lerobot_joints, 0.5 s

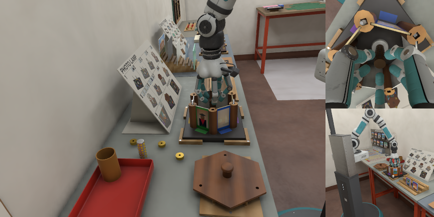R joints 46 29 121 0 29 -16, 367 -313 118, 0 0 -100, 87 -49 0, 40, tips 0 -28 147, 27 -9 146, 16 22 147, -16 23 146, -26 -9 146. Torso joints 749. Base. Camera 617 399 502, -8 -87 -48, -98 16 -12
{"j1.pos": 45.6, "j2.pos": 29.4, "j3.pos": 121.4, "j4.pos": 0.1, "j5.pos": 29.5, "j6.pos": -16.3, "grip.pos": 25, "thumb_x.pos": 0.0, "thumb_y.pos": -27.8, "thumb_z.pos": 146.6, "index_x.pos": 26.7, "index_y.pos": -8.7, "index_z.pos": 146.1, "middle_x.pos": 16.3, "middle_y.pos": 22.3, "middle_z.pos": 146.6, "ring_x.pos": -16.3, "ring_y.pos": 22.7, "ring_z.pos": 146.4, "little_x.pos": -26.2, "little_y.pos": -8.5, "little_z.pos": 146.3, "t1.pos": 748.6, "forward.pos": 0.0, "left.pos": 0.0, "turn_left.pos": 0.0}

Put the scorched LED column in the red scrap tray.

{"j1.pos": 45.5, "j2.pos": 32.4, "j3.pos": 120.9, "j4.pos": 0.1, "j5.pos": 26.8, "j6.pos": -16.3, "grip.pos": 7, "thumb_x.pos": 0.0, "thumb_y.pos": -14.2, "thumb_z.pos": 146.6, "index_x.pos": 12.0, "index_y.pos": -3.5, "index_z.pos": 146.4, "middle_x.pos": 7.9, "middle_y.pos": 10.9, "middle_z.pos": 146.8, "ring_x.pos": -8.4, "ring_y.pos": 11.8, "ring_z.pos": 146.5, "little_x.pos": -13.7, "little_y.pos": -4.5, "little_z.pos": 146.4, "t1.pos": 748.7, "forward.pos": 0.0, "left.pos": -0.1, "turn_left.pos": 0.0}
